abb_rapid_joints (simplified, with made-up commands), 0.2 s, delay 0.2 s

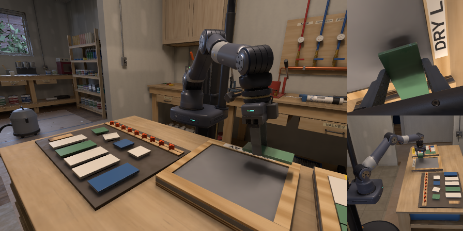R joints -47 65 34 9 73 -46, 502 516 89, 0 20 -98, -100 -1 0, 54. Torso joints 514. Base. Camera 979 605 290, -75 -61 -27, -64 77 2
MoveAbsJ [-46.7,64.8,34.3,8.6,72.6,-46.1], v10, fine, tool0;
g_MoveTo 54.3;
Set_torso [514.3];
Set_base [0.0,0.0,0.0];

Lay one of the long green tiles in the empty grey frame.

MoveAbsJ [-48.0,66.9,31.1,8.6,73.3,-45.0], v80, fine, tool0;
g_MoveTo 44.7;
Set_base [0.0,-0.1,0.0];
